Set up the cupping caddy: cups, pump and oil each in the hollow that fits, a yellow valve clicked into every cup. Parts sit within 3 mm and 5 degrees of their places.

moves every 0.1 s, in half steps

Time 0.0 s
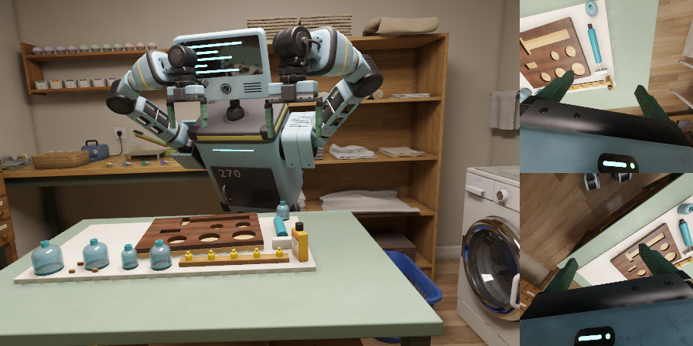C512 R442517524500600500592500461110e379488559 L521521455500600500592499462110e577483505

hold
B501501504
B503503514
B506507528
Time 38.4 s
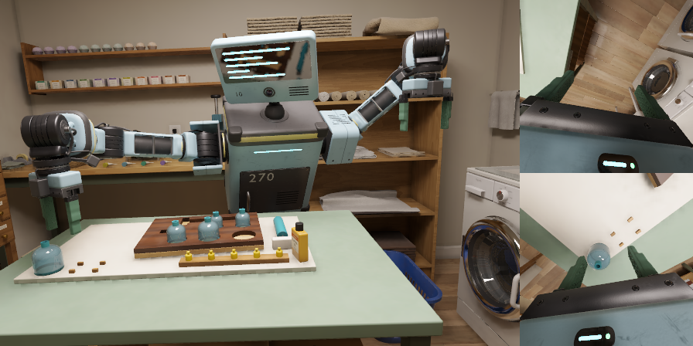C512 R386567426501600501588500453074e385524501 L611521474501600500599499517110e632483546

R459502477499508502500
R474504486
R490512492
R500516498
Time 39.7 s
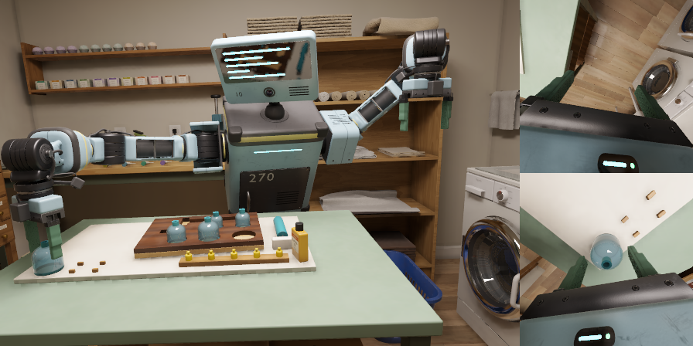C512 R379579423500600500586500450074e386529499 L611521474501600500599499517110e632483546

R500524500
R500512500
R500506500
hold
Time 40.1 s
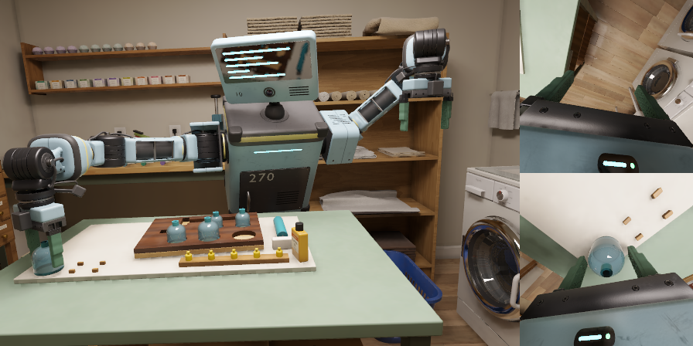C512 R379583423500600500586500450074e386530499 L611521474501600500599499517110e632483546

hold
R500498500500502500479
hold
hold
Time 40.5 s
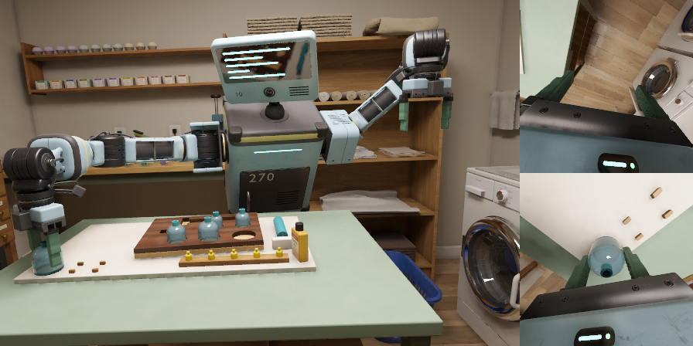C512 R379583423500600500586500449058e386530499 L611521474501600500599499517110e632483546

hold
hold
R500500500500500500494
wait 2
R502476501
R509450502500498500500
R531438507500496500500
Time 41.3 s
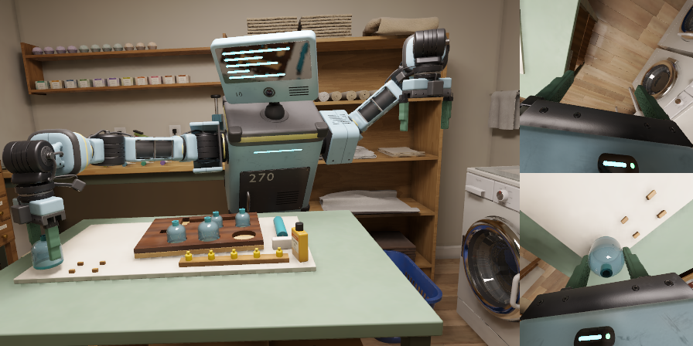C512 R380577423500600500586500449057e386528499 L611521474501600500599499517110e632483546

R555440513500492500500e496472509
R577456518500488500500
R592474520502486500500
R598486521502486500500
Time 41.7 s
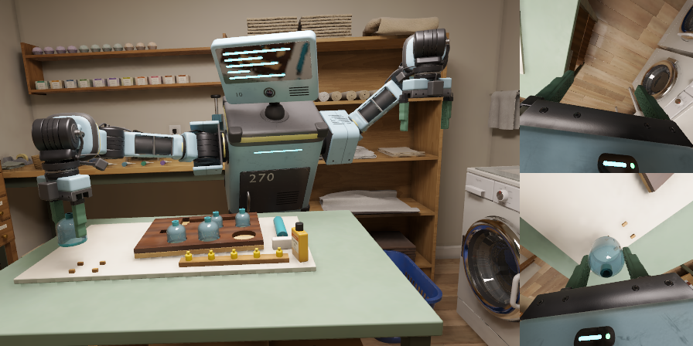C512 R395568426499600500590501456057e385524501 L611521474501600500599499517110e632483546

R602488520500486498500
R600488522500486498500
R600488522502486500500
R600488520502486500500e518484483
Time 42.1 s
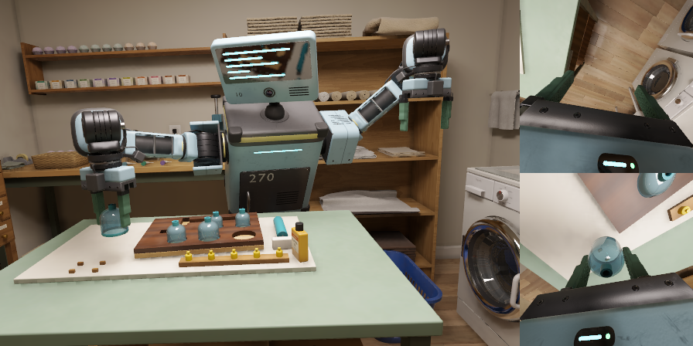C512 R417565431499600500594500466057e387523500 L611521474501600500599499517110e632483546

R600488520500486500500e522482480
R598486521500488498500e525482477
R599488523501486498500
R600488520500486500500
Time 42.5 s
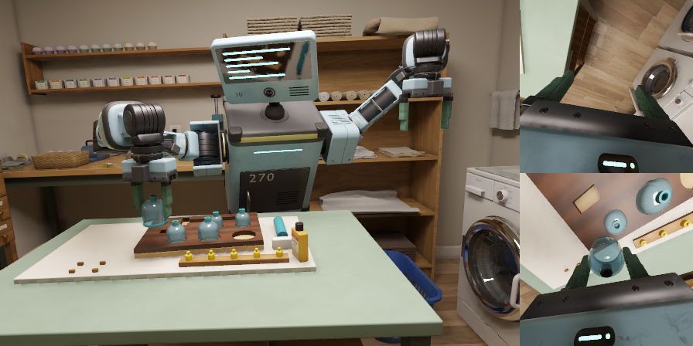C512 R439562435500600500597500476057e392519495 L611521474501600500599499517110e632483546

R600488520500486500500
R600488520500486500500
R600488522500486500500e549482467
R599488523500486500500e556476467
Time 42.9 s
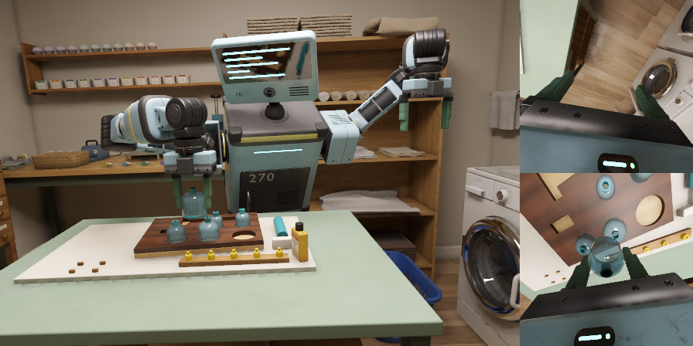C512 R461560440499600500599501486057e402516487 L611521474501600500599499517110e632483546

R598490521501486498500e558478469
R598500521501486498500
R589514519500488500500
R563538513500490500500
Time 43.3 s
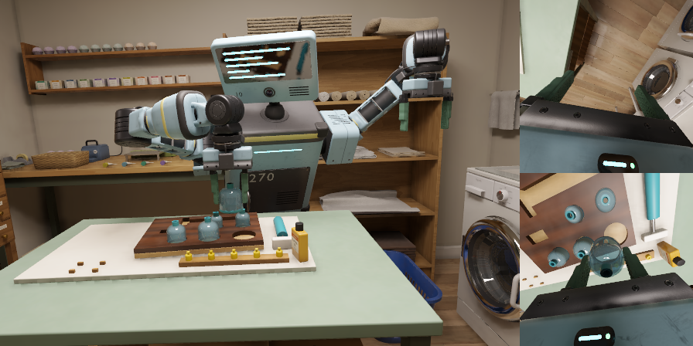C512 R482560444500600500600500497057e415513481 L611521474501600500599499517110e632483546

R534554506
R513552501
R502540500
R498530500
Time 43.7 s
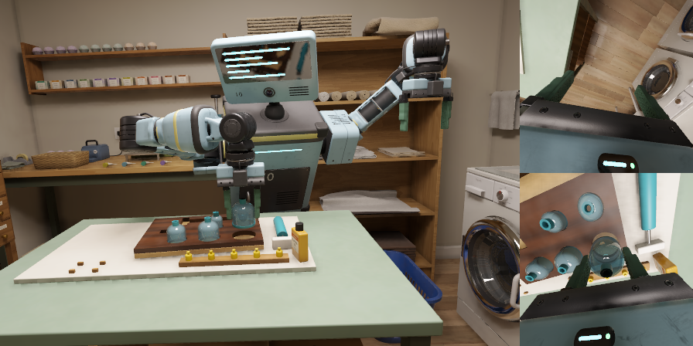C512 R487570445500600500600500499057e418518478 L611521474501600500599499517110e632483546

R498522500
R500514500
R500508500
hold
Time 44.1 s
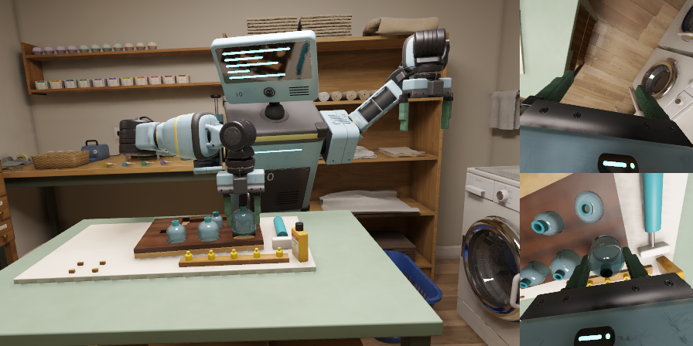C512 R487574445500600500600500499057e417520478 L611521474501600500599499517110e632483546

hold
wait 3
R500504498
R497506497
R498508499
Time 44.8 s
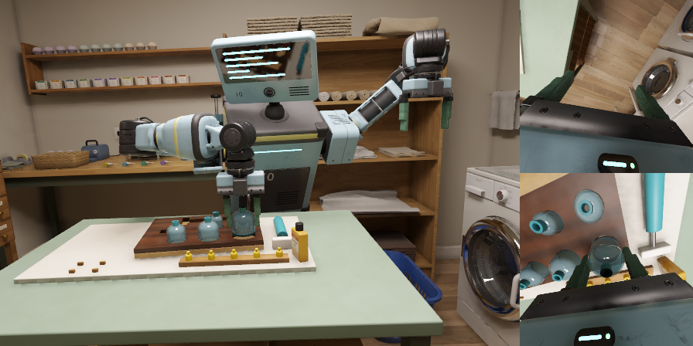C512 R486575445500600500600500499057e417520478 L611521474501600500599499517110e632483546

R500508500
R500512500
R500514500
R500514500
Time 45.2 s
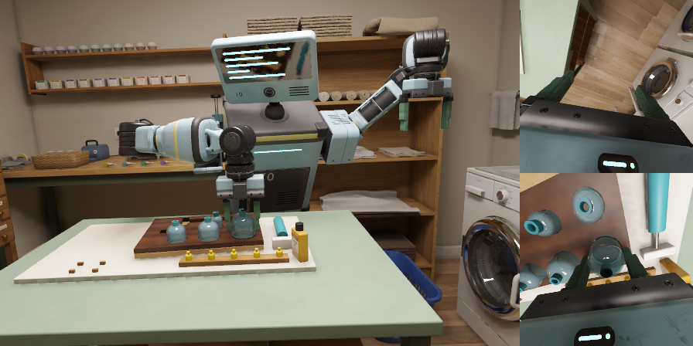C512 R486577445500600500600500499057e417521478 L611521474501600500599499517110e632483546

R500510500
R500506500
R500504500e499492502
Re499492502
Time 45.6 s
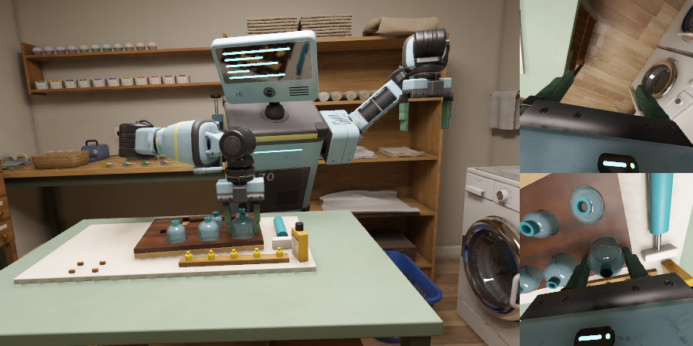C512 R486579445500600500600500499057e417521478 L611521474501600500599499517110e632483546

hold
hold
R500500500500500500513
hold
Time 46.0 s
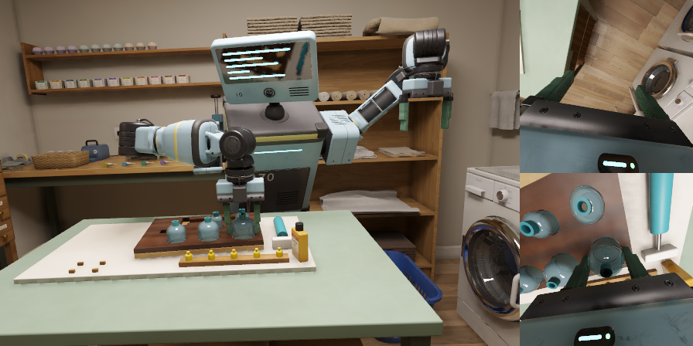C512 R486579445500600500600500499066e417521478 L611521474501600500599499517110e632483546

hold
hold
R500496500
R500476500
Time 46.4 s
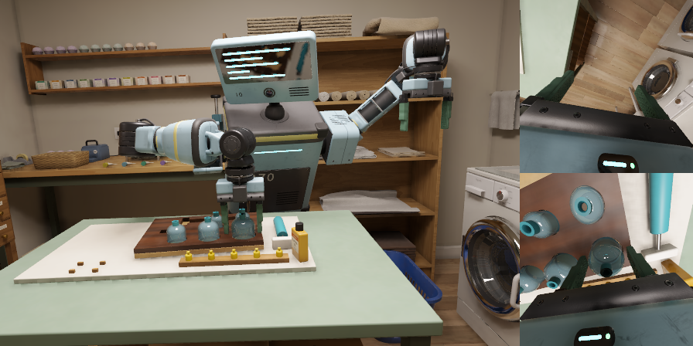C512 R486578445500600500600500499070e417521478 L611521474501600500599499517110e632483546

R502452501
R503432503
R509424504500498500488
R535448516
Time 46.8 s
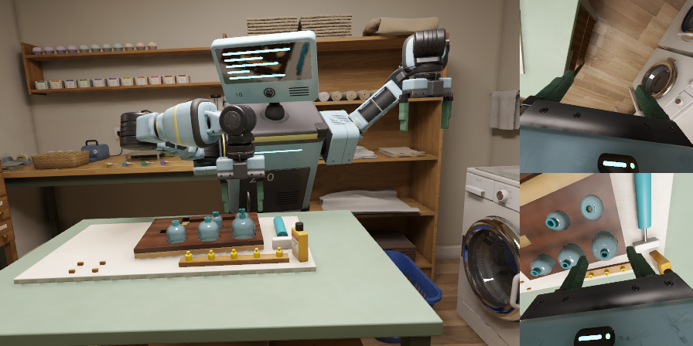C512 R488564446501600500600499499070e418516479 L611521474501600500599499517110e632483546

R561484528500496500476
R572520533e551496483
R572542533500496500500e555502482
R564546531500496500500
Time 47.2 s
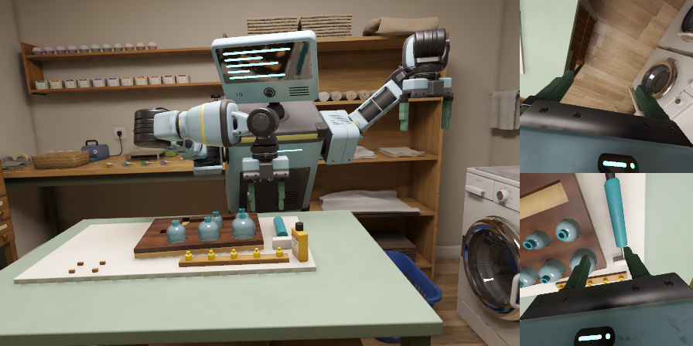C512 R503569453500600500600500502053e428514475 L611521474501600500599499517110e632483546

R554540526
R535532516500498500500
R520530507
R509524502
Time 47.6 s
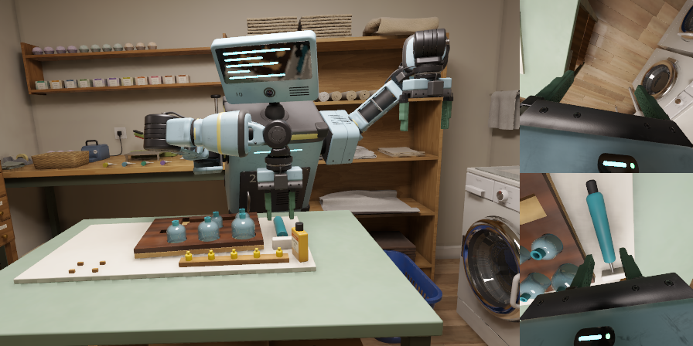C512 R510576456500600500600500504046e435517473 L611521474501600500599499517110e632483546

R502520501
R498514500
R498508500
R500504500
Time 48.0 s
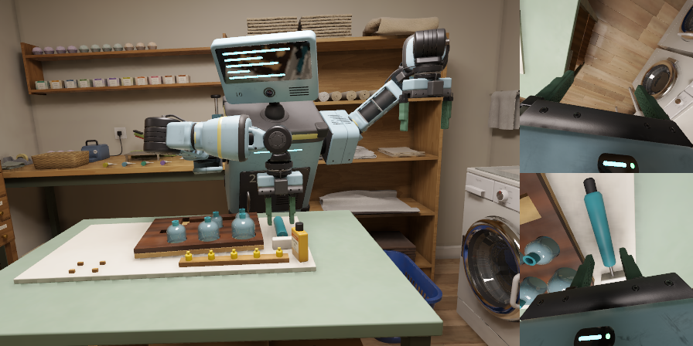C512 R510578456500600500600500504046e435519473 L611521474501600500599499517110e632483546

hold
hold
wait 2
R500514500
R500528500500498500500
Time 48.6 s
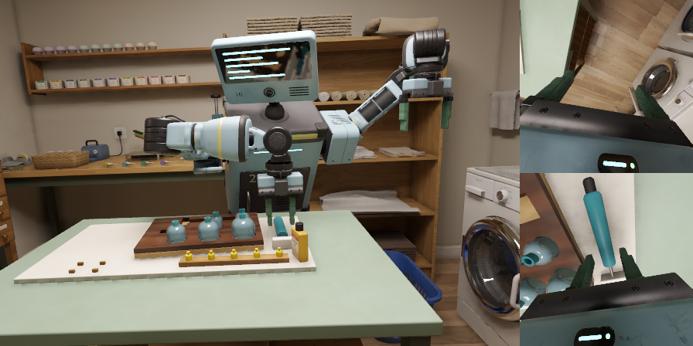C512 R510580456500600500600500504046e435520472 L611521474501600500599499517110e632483546

R498528500
R500520500
R500510500
R500506500
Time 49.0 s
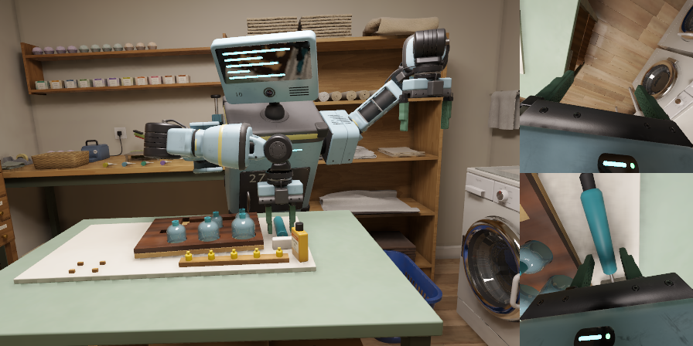C512 R510584456500600500600500505046e435522472 L611521474501600500599499517110e632483546

hold
hold
R500500500500500500475
hold
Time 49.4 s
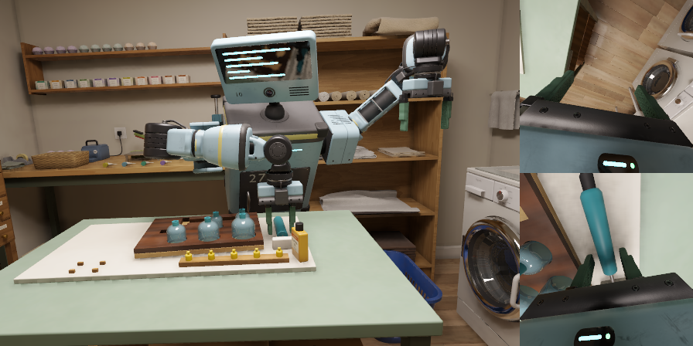C512 R510585456500600500600500505039e435522472 L611521474501600500599499517110e632483546

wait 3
R500500500500500500492
hold
hold
R500472500
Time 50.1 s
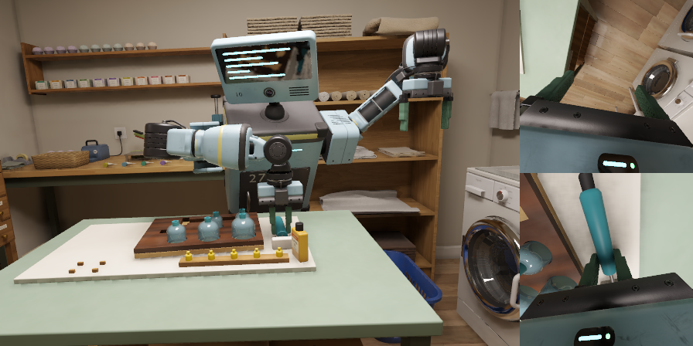C512 R510584456500600500600500505027e435522472 L611521474501600500599499517110e632483546

R500444500
R499418502e499454511
R493412506500504500500
R485426508500516500500
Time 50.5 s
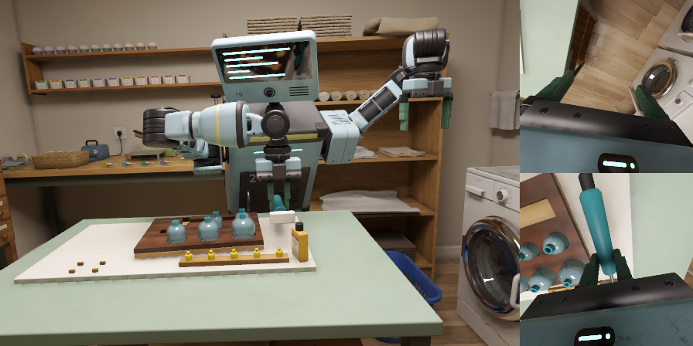C512 R509567457500600500600500502027e435514474 L611521474501600500599499517110e632483546

R476452510500530500500
R468472512500536500500
R461484516500538500500
R457494519502538500500
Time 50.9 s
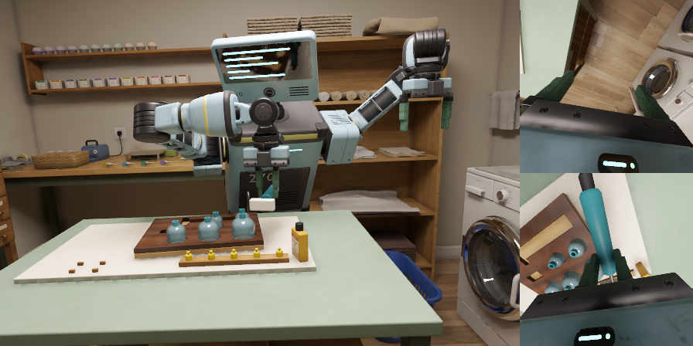C512 R502561460500600499597500475027e428510477 L611521474501600500599500517110e632483546

R457500519502538500500e459492517
R459502517500538500500e459490519
R459502519500538500500
R457502519500538502500
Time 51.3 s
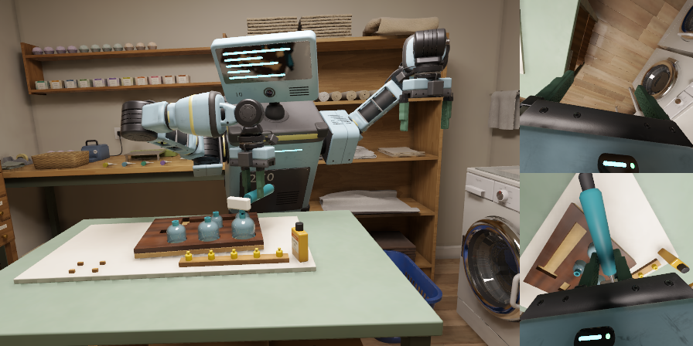C512 R492562464500600500585500448027e419509481 L611521474501600500599500517110e632483546

R457504517500538502500
R457504517500536500500
R457502519500536500500
R457502519502538500500
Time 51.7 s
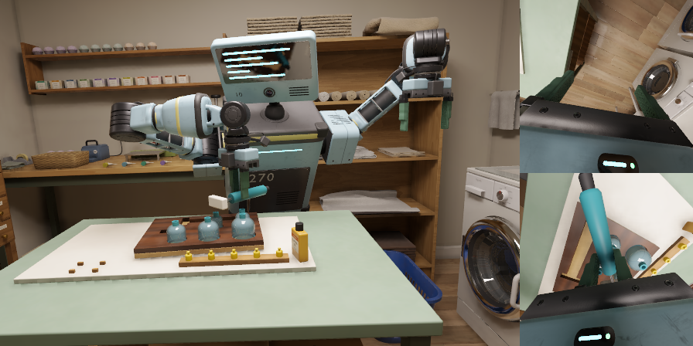C512 R483562468500600500567500426027e409509485 L611521474501600500599500517110e632483546

R457502519502538500500e459498527
R457504517500538500500
R457502517500538500500
R457504519500536500500
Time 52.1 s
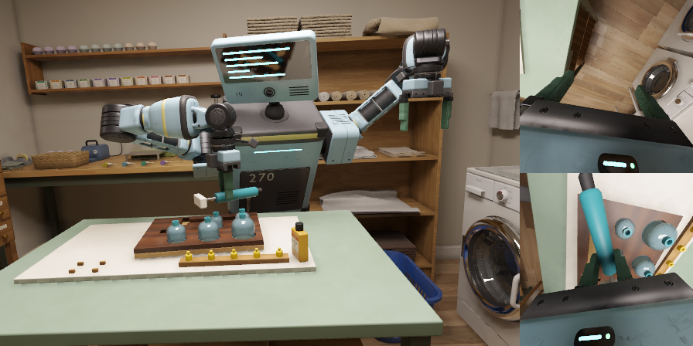C512 R474563472501600500543500410027e400510491 L611521474501600500599500517110e632483546

R457504519500536502500
R459508517500538502500
R463514516500538500500
R469522514500532500500
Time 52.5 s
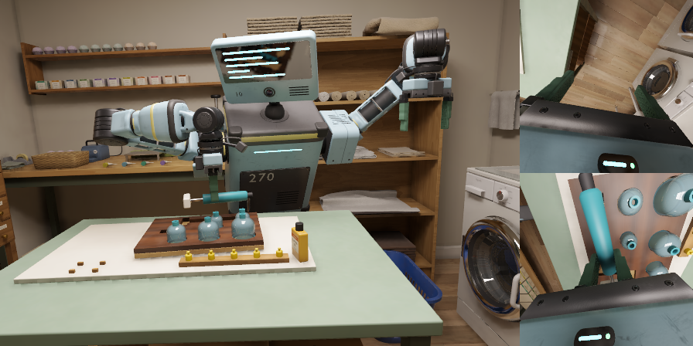C512 R465566476500600500516500401027e392513497 L611521474501600500599500517110e632483546

R478528510500524500500e482510517
R487532505500512500500
R493534504
R496530501
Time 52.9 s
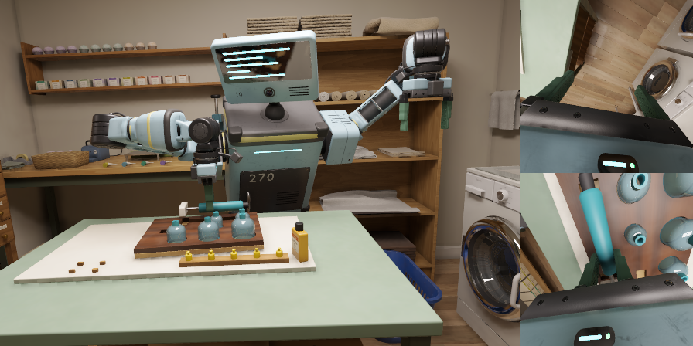C512 R462573477500600500508500400027e389516499 L611521474501600500599499517110e632483546

R498522500
R500514500
R502508500
hold
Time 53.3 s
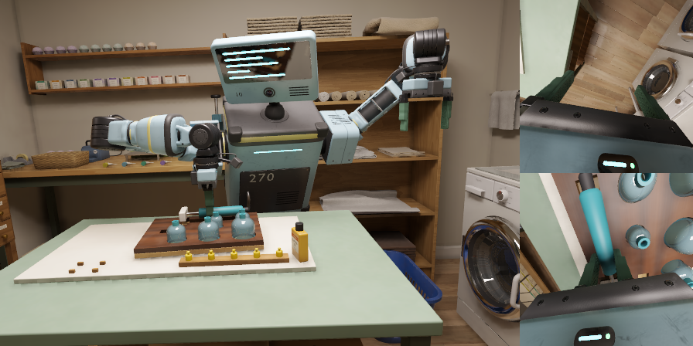C512 R462576477500600500508500400027e389517499 L611521474501600500599499517110e632483546

R500500500
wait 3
R500502502
R501506504
R501508504
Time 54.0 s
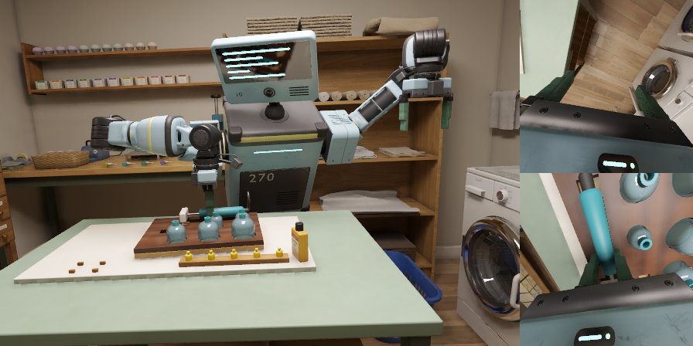C512 R462577478500600500508500400027e389518499 L611521474501600500599499517110e632483546

R500508502
R500510500
R500514500
R500514500
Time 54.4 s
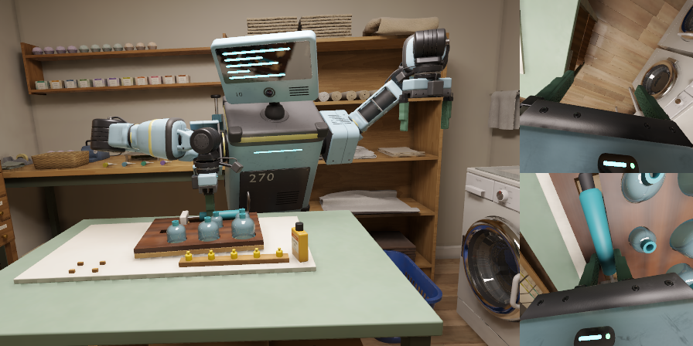C512 R462579478500600500508500400027e389519499 L611521474501600500599499517110e632483546

R500510500
R500506500
hold
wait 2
R500502500500500500513
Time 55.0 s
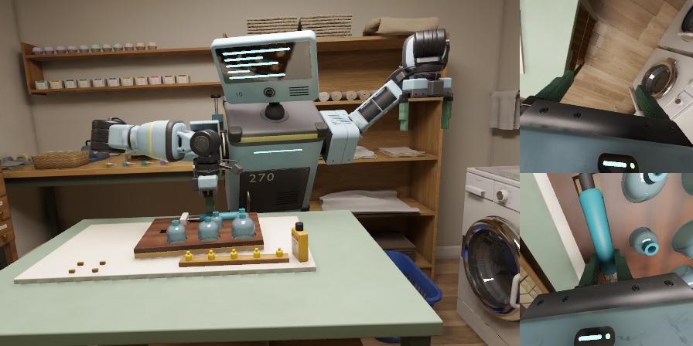C512 R462580478500600500508500400027e389519498 L611521474501600500599499517110e632483546

hold
hold
hold
R500498502
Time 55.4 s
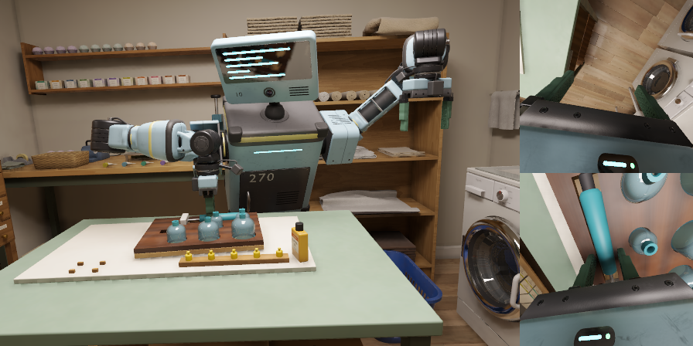C512 R462580478500600500508500400040e389519498 L611521474501600500599499517110e632483546

R500474502
R502446500500500498503e502476508
R512428489e513462501
R529422474500498500507e531462482
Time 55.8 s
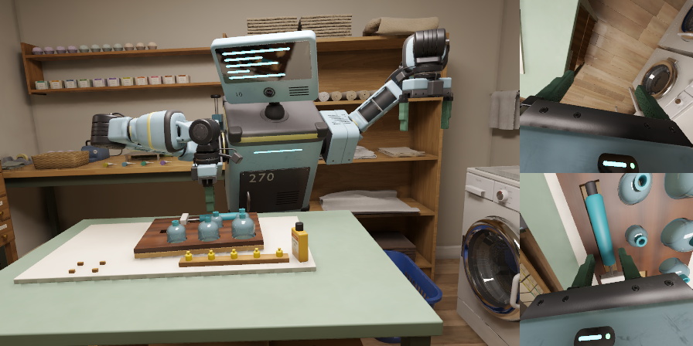C512 R463570477501600500508500400043e389515499 L611521474501600500599499517110e632483546

R552444452500494502500e555474455
R570474433500492500507e574480442
R580492424500492500500e584480442
R581498422500494500507
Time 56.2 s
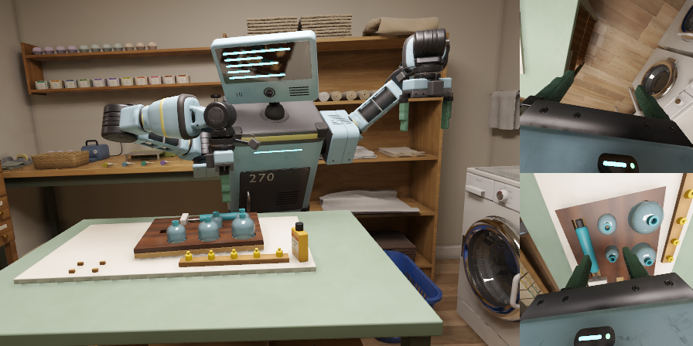C512 R477562464500600500513500401057e404509488 L611521474501600500599499517110e632483546

R580502424500494500500
R579502422500492500504
R581502422498492499500
R582502424498492499500
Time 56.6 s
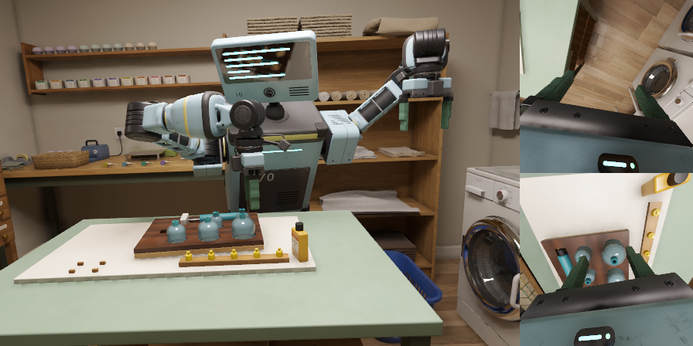C512 R495562447500600501518501402068e425510478 L611521474501600500599499517110e632483546

R581502422498492500500e605504474
R579502422498494500500e609506481
R570502433498494499500
R558502444
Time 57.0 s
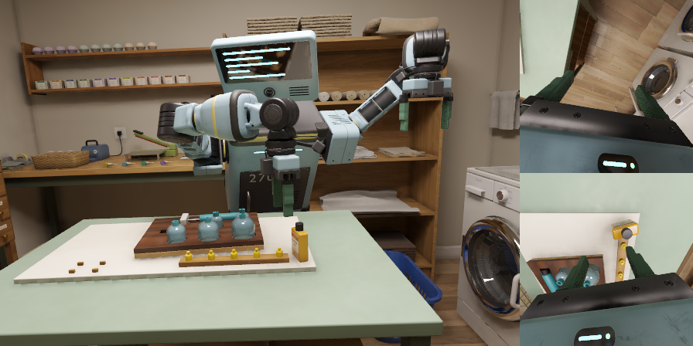C512 R512563431500600501524501403068e448512473 L611521474501600500599499517110e632483546

R543500456498496500500
R529504468
R514510482
R504516493
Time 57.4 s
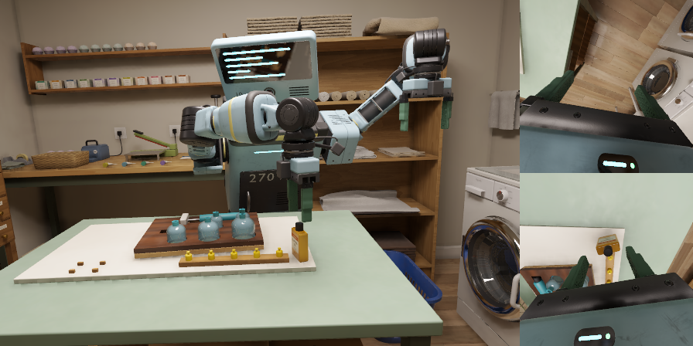C512 R519563424500600500525500403068e460514473 L611521474501600500599499517110e632483546

R500514498
R500508500
R500504500
hold
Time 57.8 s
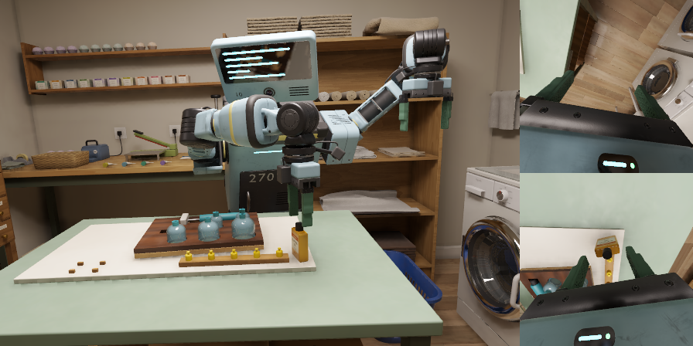C512 R519566424500600500525500403068e460515473 L611521474501600500599499517110e632483546

hold
R500500500
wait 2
R498504499
R493512496
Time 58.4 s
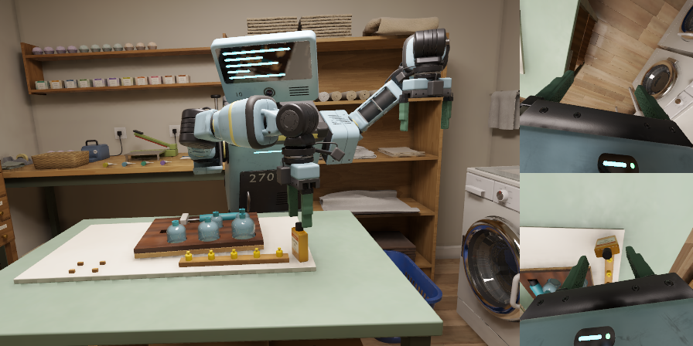C512 R518566424500600500525500403068e459515473 L611521474501600500599499517110e632483546

R493532496
R498548499
R500550500
R500540500
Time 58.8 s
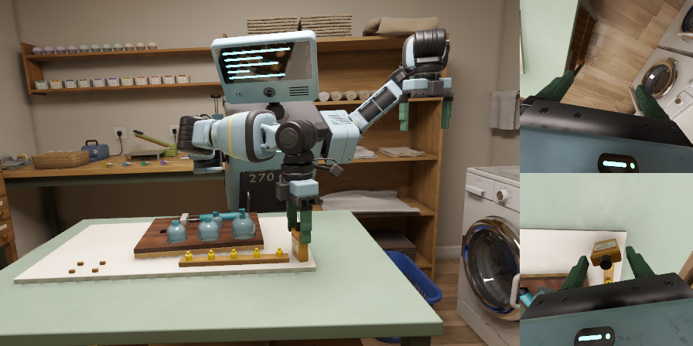C512 R518576423500600500525500403068e458519472 L611521474501600500599499517110e632483546

R500526500
R500512500
R500504500
hold
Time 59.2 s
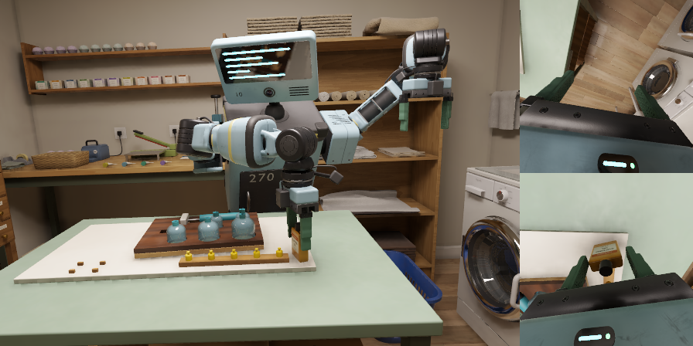C512 R518578423500600500525500403068e458521471 L611521474501600500599499517110e632483546

R500500500500500500477
hold
hold
hold
hold
R500500500500500500493
R500500500500500500504
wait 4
